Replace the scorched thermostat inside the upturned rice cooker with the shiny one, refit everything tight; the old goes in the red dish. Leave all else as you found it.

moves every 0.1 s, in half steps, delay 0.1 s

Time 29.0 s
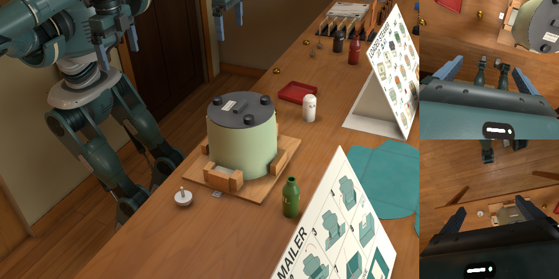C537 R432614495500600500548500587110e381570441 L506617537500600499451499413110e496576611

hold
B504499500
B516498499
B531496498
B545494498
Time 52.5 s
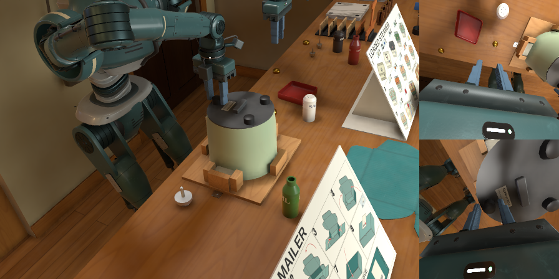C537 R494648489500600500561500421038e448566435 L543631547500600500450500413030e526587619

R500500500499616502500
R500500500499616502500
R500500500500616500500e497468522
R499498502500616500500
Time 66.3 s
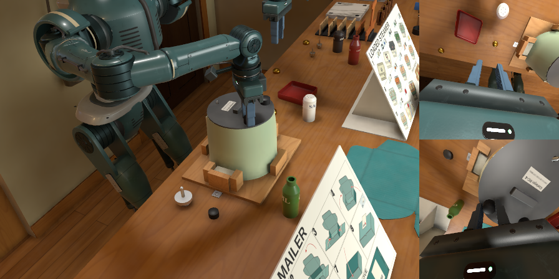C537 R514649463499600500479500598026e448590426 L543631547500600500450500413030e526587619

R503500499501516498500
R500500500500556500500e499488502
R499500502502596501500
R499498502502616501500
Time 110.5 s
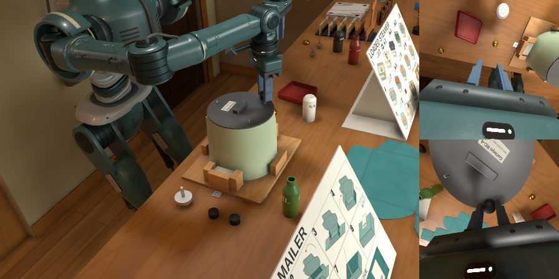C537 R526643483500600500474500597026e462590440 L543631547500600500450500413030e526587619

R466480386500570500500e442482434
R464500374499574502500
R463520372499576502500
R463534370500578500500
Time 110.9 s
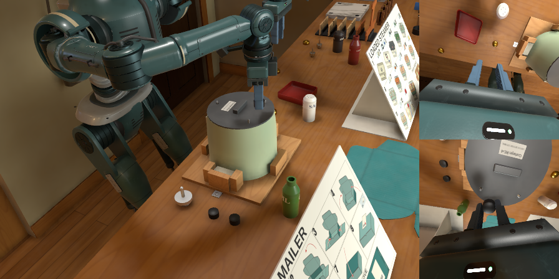C537 R519640459500600500524500597026e449589426 L543631547500600500450500413030e526587619

R464548374500578500500
R466558379499576502500
R470570387499576502500
R472582396500576500500
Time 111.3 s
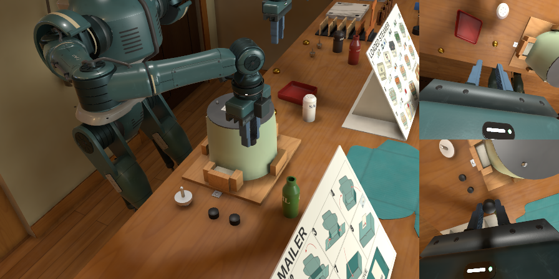C537 R512650432499600500573500568026e437595418 L543631547500600500450500413030e526587619

R475594405498578499500
R477604417498576499500
R482618433500578500500
R487624449500576500500
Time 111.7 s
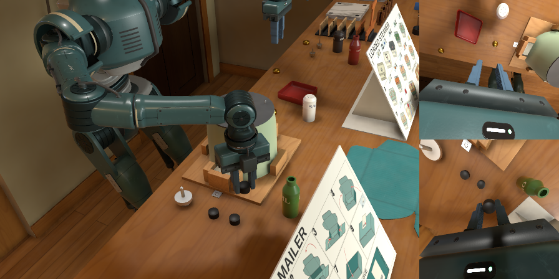C537 R507671413500600500598500518026e432605416 L543631547500600500450500413030e526587619

R493612470498564499500
R497592489498548499500
R501562498500526500500e513524513
R500534500
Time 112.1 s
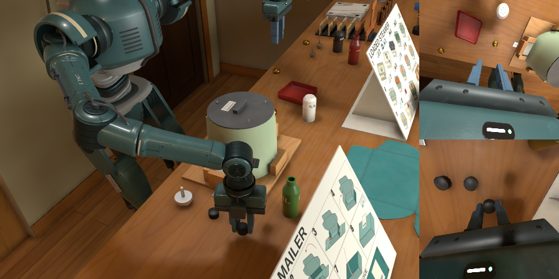C537 R505692408499600500598501478026e434613418 L543631547500600500450500413030e526587619

R502514501
hold
R500502500
hold
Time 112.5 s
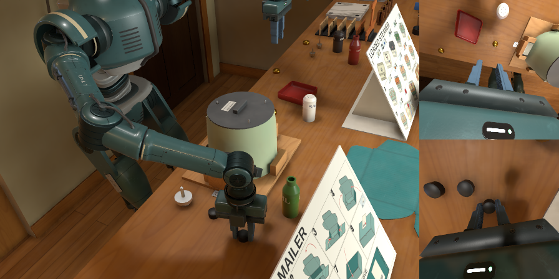C537 R505696407499600500597501474026e436614419 L543631547500600500450500413030e526587619

R500500500500500500500
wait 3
R500500500500500500512
hold
hold
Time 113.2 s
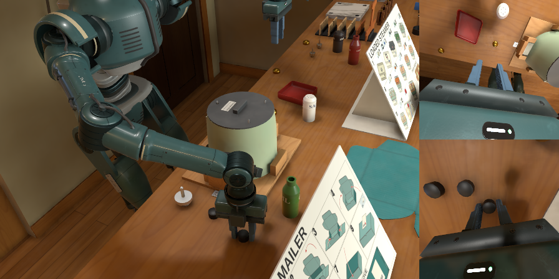C537 R505696407499600500597501474038e435614419 L543631547500600500450500413030e526587619

hold
R500498500
R500472500
R501434503500502500500
R502398513501506498500
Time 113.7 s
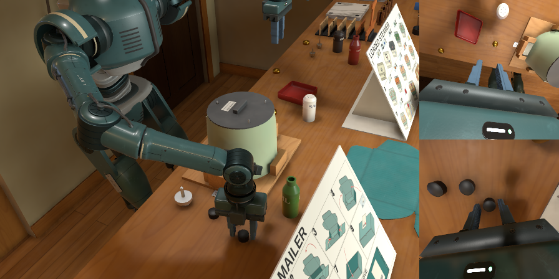C537 R505690407500600500597500474038e434611417 L543631547500600500450500413030e526587619

R501378530500508500500
R503372549500510500500
R503378566500510500500
R506392584500510500500
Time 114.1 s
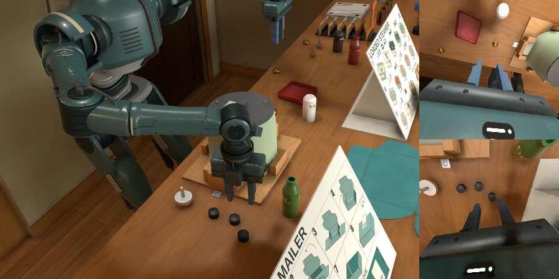C537 R506664417501600500595499467038e430600415 L543631547500600500450500413030e526587619

R505402599501510503500
R506418609501510503500
R508428621500510500500e532460519
R508444627500510500500e542462527
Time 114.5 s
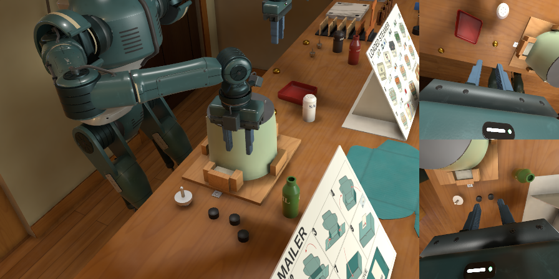C537 R507647436500600500592500461038e433593416 L543631547500600500450500413030e526587619

R507456631502510501500
R508472635502510501500
R508486633502510501500
R507504612500508500500
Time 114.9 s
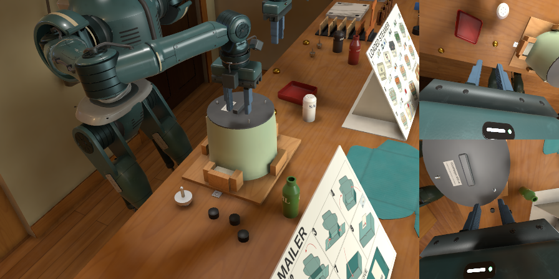C537 R509639468500600500589500454038e446586425 L543631547500600500450500413030e526587619

R504520582500506500500
R503526547502504501500
R501524522502504501500
R500516506
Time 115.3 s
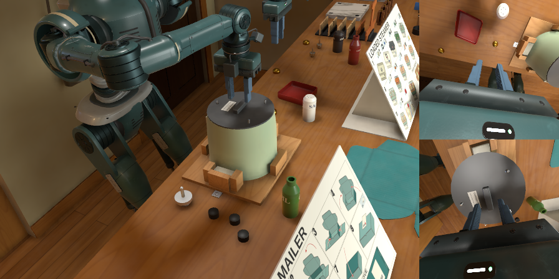C537 R509643480500600500587500451038e452588430 L543631547500600500450500413030e526587619

hold
hold
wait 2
R502512501500500500494
R502524501
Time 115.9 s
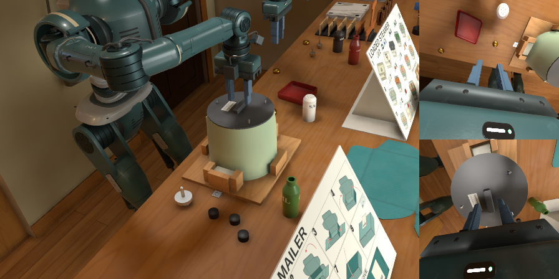C537 R509644480500600500587500450038e452588430 L543631547500600500450500413030e526587619

R500526500
R500520500
hold
R500504500
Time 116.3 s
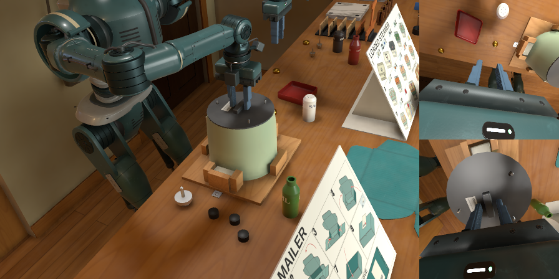C537 R509649480500600500587500450032e453591430 L543631547500600500450500413030e526587619

hold
hold
R500500500500500500468
hold
hold
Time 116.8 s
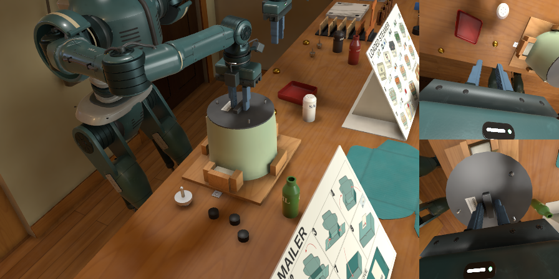C537 R509649480500600500587500450017e453591430 L543631547500600500450500413030e526587619

hold
hold
hold
R500492500
R500478500
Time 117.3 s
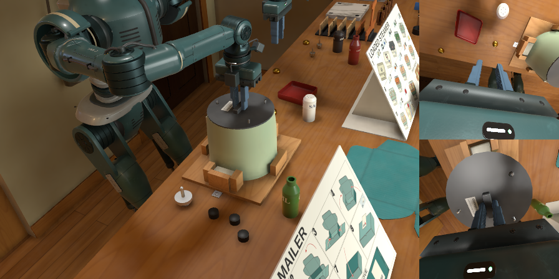C537 R509649480500600500587500450015e453590430 L543631547500600500450500413030e526587619

R497458491500508500500
R490446473500520500500
R478448444500534500500
R463462410500544500500e434476453
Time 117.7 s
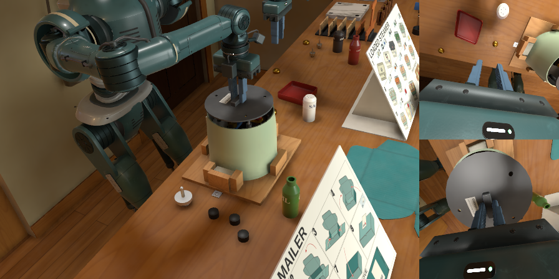C537 R508640476500600500582500442015e451587429 L543631547500600500450500413030e526587619

R454482386500550500500
R452500379500554500500
R451512376500554500500
R452520379499552502500
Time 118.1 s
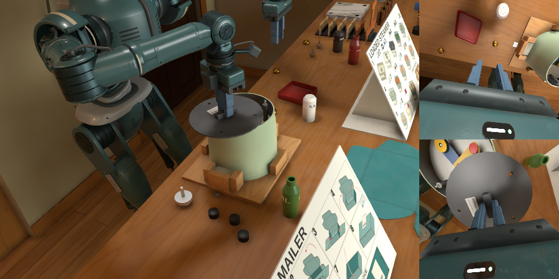C537 R499638453500600500555500416015e434585418 L543631547500600500450500413030e526587619

R453526377499554502500
R453532381500554500500
R453538381500554500500e424516481
R454542384500554500500
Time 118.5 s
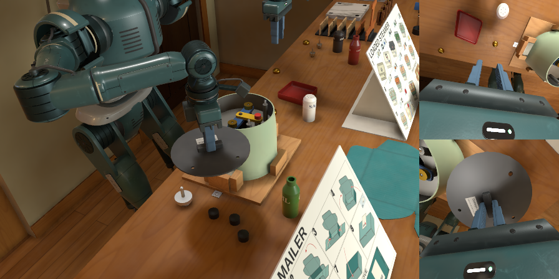C537 R487645424500600501514501401015e413590410 L543631547500600500450500413030e526587619

R456546384500554500500
R456554386500554500500
R456558391500554500500
R460564394497554501500
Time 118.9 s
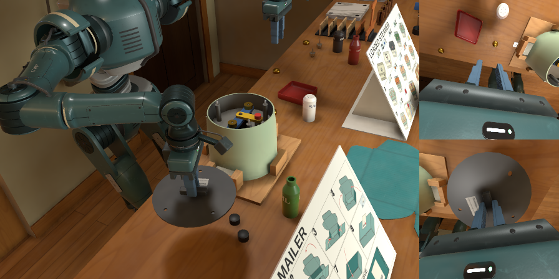C537 R478656400500600501474501404015e403595408 L543631547500600500450500413030e526587619

R462572399497552501500
R463580403500552500500
R466592413500554500500
R472602425498554499500e523532501
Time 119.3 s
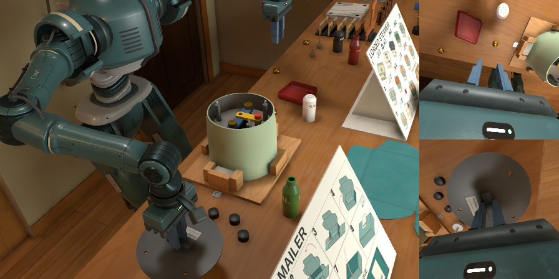C537 R469673379500600501438501421015e402602408 L543631547500600500450500413030e526587619

R484600448498546499500
R491590472498538499500
R497570491500524500500
R503542499500510500500
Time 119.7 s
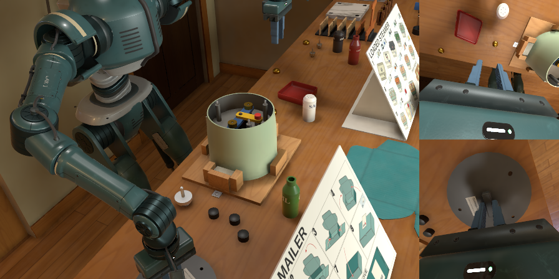C537 R466691372500600500420500440015e406607409 L543631547500600500450500413030e526587619

R504520501
hold
hold
R501502498500500500500
hold
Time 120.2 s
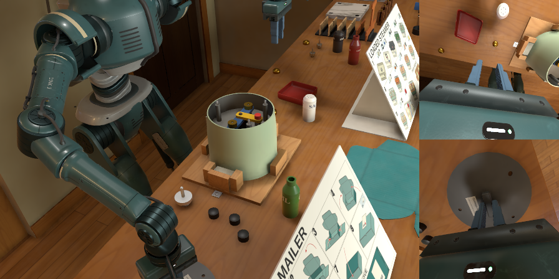C537 R467694371500600500418500442015e409610409 L543631547500600500450500413030e526587619

hold
hold
R500500500500500500500
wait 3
R500500500500500500517 L500500500500500500470
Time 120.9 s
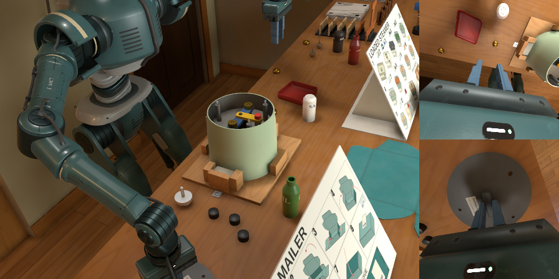C537 R467694371500600500418500443015e409610409 L543631547500600500450500413030e526587619

hold
hold
hold
hold
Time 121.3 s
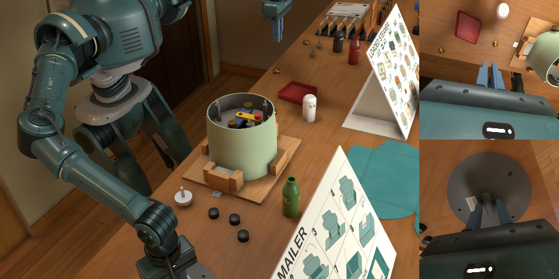C537 R466694371500600500418500443032e409610409 L543631547500600500450500413000e526587619

hold
hold
R504484506500498500500 L491498482492504497500
R507462517500496500500 L478496453480508496500
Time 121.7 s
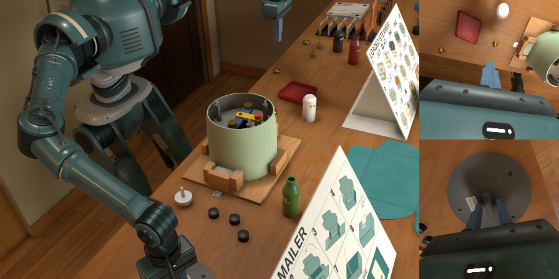C537 R467693371500600500418500442032e408609409 L543631545500600498449499414000e526587619

R520438540500492500500 L466498425470512494500
R534424568500490500500 L459504408465514492500
R547422592500488500500 L455510401461516491500
R553426602500488500500 L455512401459516491500e509514486
